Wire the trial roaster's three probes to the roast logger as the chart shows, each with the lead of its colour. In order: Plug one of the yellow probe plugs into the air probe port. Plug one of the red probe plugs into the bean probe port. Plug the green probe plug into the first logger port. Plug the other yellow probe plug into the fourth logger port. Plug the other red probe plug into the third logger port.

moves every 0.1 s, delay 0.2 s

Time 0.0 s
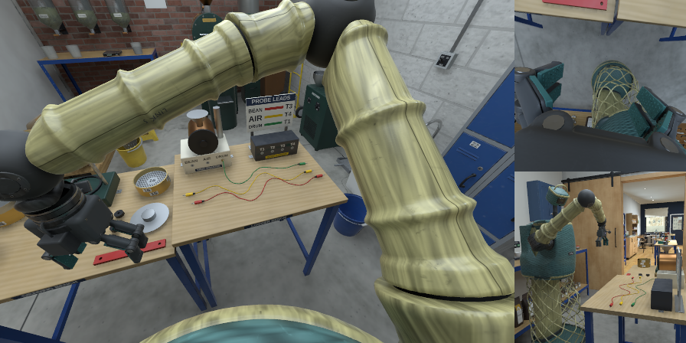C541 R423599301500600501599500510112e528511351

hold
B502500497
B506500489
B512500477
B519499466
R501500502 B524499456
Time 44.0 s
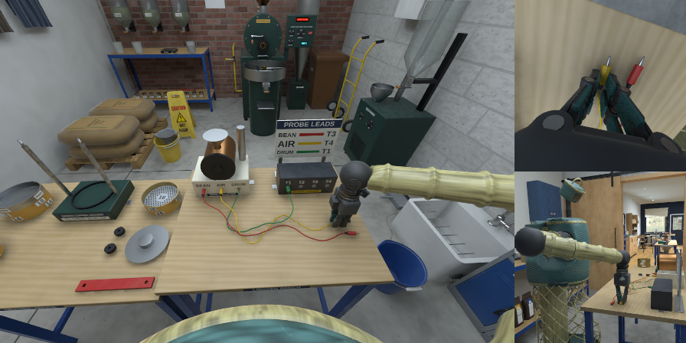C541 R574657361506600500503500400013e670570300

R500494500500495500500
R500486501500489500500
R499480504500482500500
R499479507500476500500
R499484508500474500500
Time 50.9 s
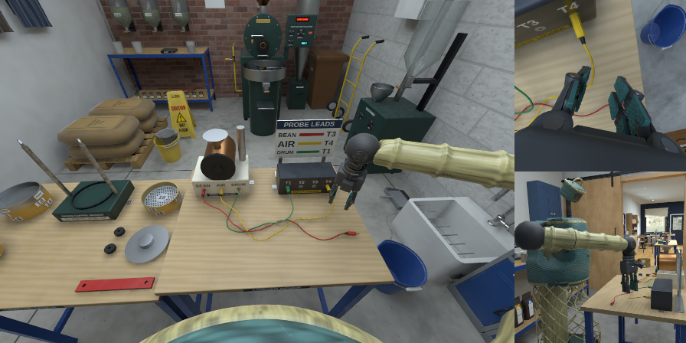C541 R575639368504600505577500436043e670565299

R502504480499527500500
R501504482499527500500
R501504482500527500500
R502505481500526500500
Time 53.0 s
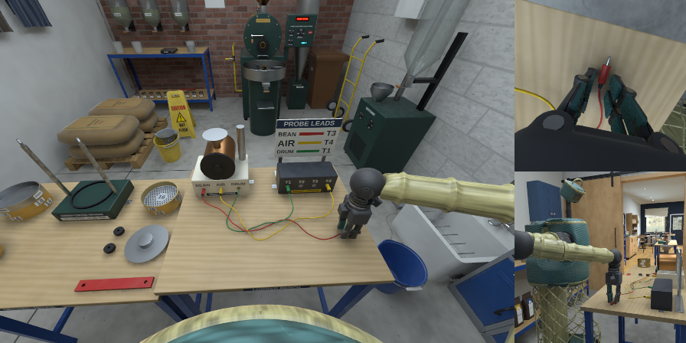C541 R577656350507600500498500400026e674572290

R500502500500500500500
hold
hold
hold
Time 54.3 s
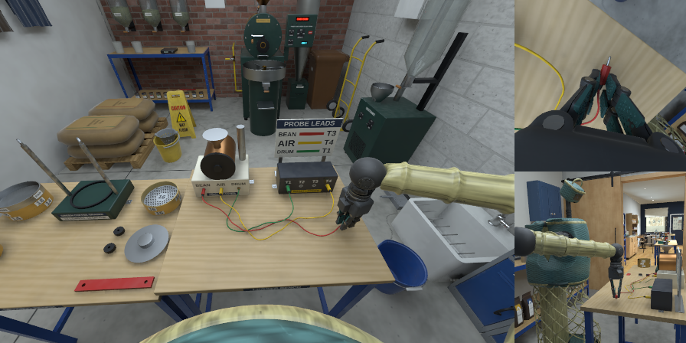C541 R574647355506600503540500408013e672567294

R487496516500471500500
R487495516500471500500
R488495516500471500500
R488496516501471500500
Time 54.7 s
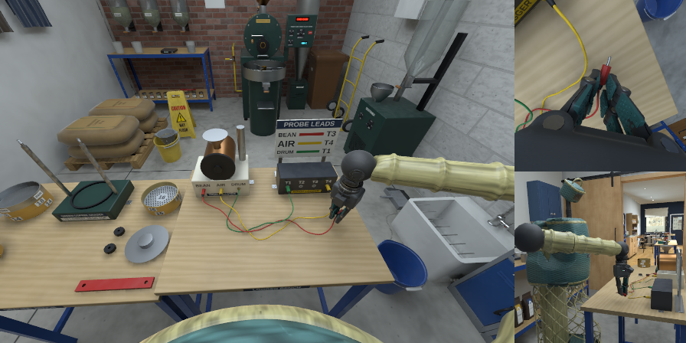C541 R568645363504600504579499438013e668565302

R489497516501471500500
R489497515500471500500
R491499514500473501500e494499510
R492501514500475501500e494501510
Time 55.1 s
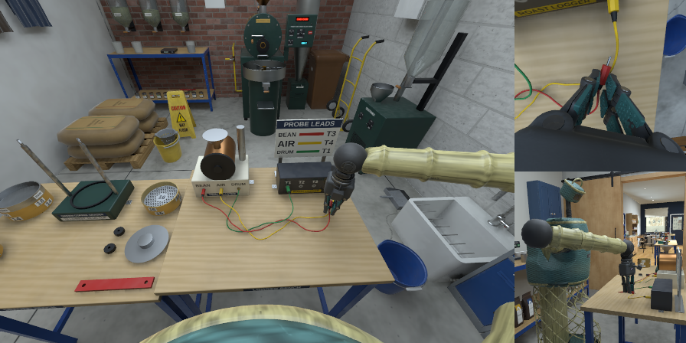C541 R563643370502600506598499478013e664561309

R493505516500482500500e491500514
R494508517501490500500
R496506511501496500500
hold
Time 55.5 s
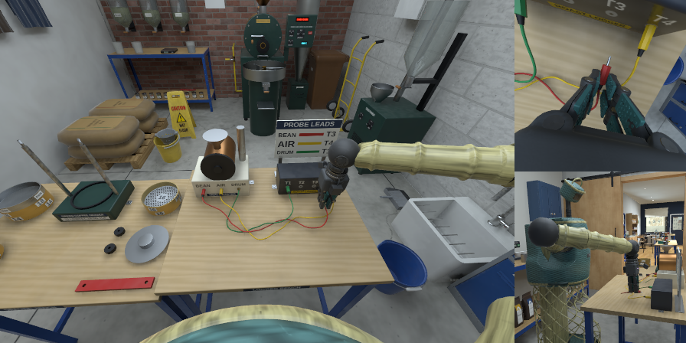C541 R560645376500600506600500504013e661562314

hold
R499499500500500500500
hold
R498500504
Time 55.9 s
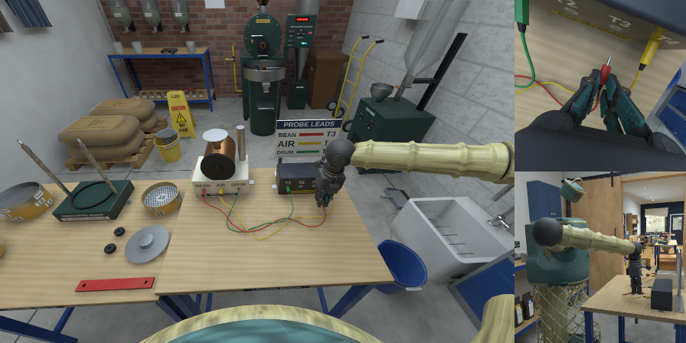C541 R560646378500600507600500506013e660562315

R496499510
R495499514
R496500515
R498500513500500500500
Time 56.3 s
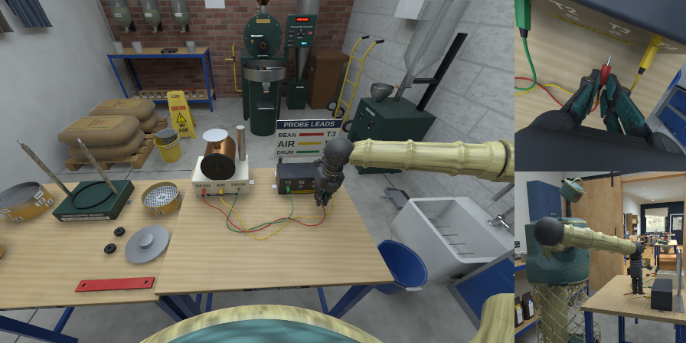C541 R558646381500600506600500506013e658561317

R499499510
R499499508
R499500507
R499500505
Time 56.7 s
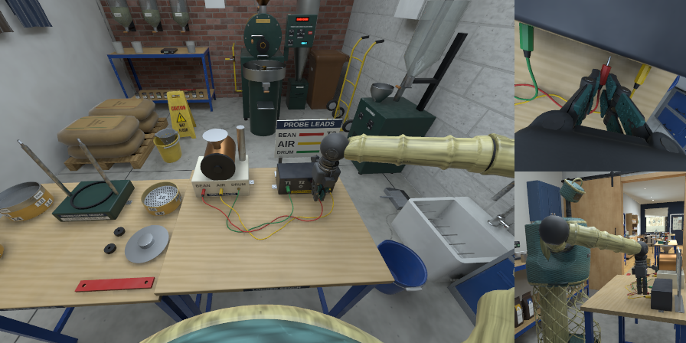C541 R558646386500600506600500506013e656560320

hold
hold
hold
hold
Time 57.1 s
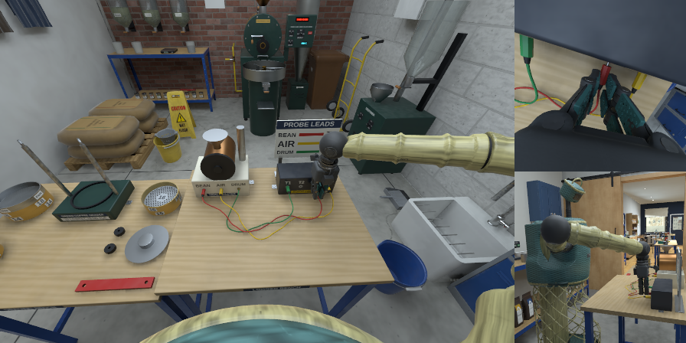C541 R558646388500600506600500506013e656560321

R499500505
R498500509501499500500
R498500511
R498500512502500500500
R498500511
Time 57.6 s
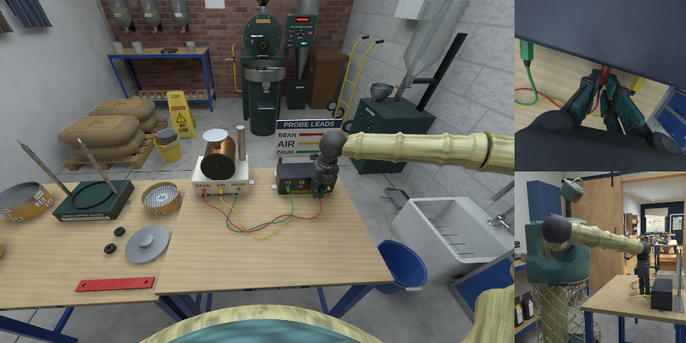C541 R558646389500600506600499506013e655560322

hold
R499499505
R499499502501499501500
R499499501
